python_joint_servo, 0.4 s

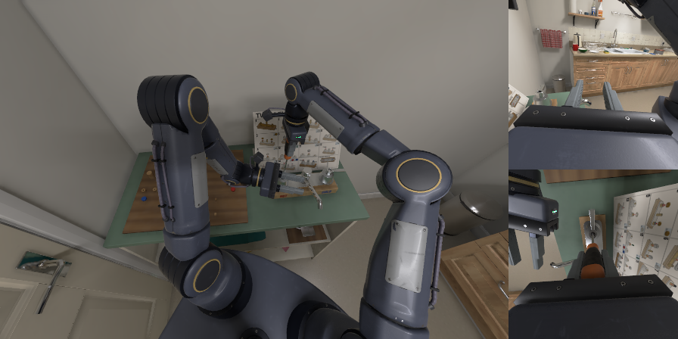R joints -22 64 50 50 -55 98 -63, 507 116 1122, -1 0 -100, 85 52 -1, 29. L joints -8 32 -22 129 89 79 -163, 392 37 1099, 23 -97 -5, -97 -23 0, 36. Torso joints 577. Base. Head 25 52. Camera 42 33 1584, 56 26 -79, 43 -90 0
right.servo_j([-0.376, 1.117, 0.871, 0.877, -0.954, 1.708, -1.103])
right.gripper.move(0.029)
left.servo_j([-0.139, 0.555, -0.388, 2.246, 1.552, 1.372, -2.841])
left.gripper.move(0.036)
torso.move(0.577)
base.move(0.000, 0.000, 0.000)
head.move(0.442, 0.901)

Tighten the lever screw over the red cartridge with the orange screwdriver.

right.servo_j([-0.354, 1.150, 0.966, 0.878, -1.039, 1.737, -1.843])
right.gripper.move(0.000)
left.servo_j([-0.140, 0.554, -0.388, 2.246, 1.551, 1.371, -2.839])
